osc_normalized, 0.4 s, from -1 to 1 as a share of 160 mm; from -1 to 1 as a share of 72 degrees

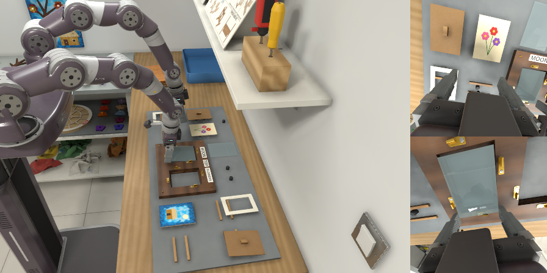R 463 67 849, -13 6 -99, 0 -100 -6, 89. L 546 256 905, 17 -1 -98, 0 -100 1, 94. Base. Camera 432 -909 1709, 15 77 -62, 99 -17 3

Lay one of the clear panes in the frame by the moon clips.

[0.019, 0.001, -0.046, -0.029, -0.002, 0.000, -0.77, 0.000, 0.000, 0.000, 0.000, 0.000, 0.000, -1.00, 0.000, 0.000, 0.000]
